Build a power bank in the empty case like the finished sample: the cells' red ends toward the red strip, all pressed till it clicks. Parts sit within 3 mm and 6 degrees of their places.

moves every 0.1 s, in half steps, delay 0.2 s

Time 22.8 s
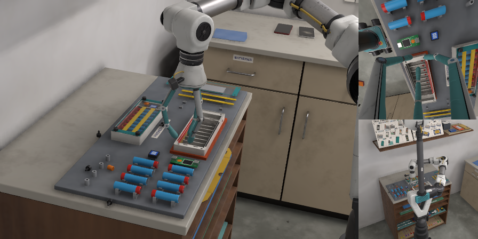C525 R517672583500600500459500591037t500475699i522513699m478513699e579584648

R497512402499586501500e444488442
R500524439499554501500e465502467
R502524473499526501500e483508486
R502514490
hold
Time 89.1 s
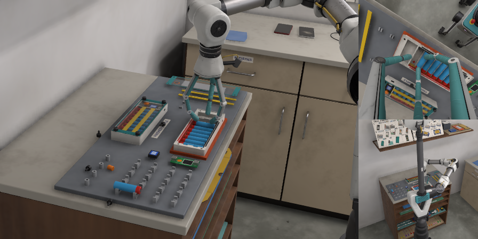C525 R532676626503599513472513405039t500473699i522513699m478513699e605585660

hold
hold
R500490497
R496472487
R481462457500500500500i501500501e472476485
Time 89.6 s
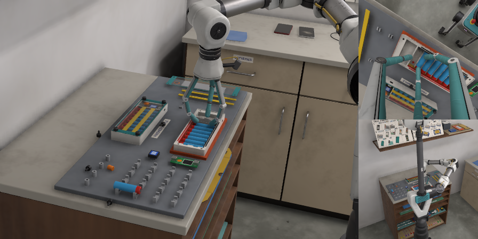C525 R532678626503599513472513405038t500474699i522513699m478512699e605586660

R465460423499500501500e444470474
R447474390496500501500i499500500e413470459
R436488373496500501500e398474449
R433496364493500501500e392482440
R432498360e392488434
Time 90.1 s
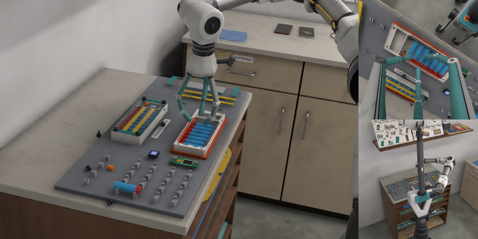C525 R525672613503599512472512405038t500474699i522513700m478513700e596581656

R433498362493502501500e395496429
R432496360494500503500e400496422
R433498362493500504500e407500418
R433498362493500504500
R433498362493500504500
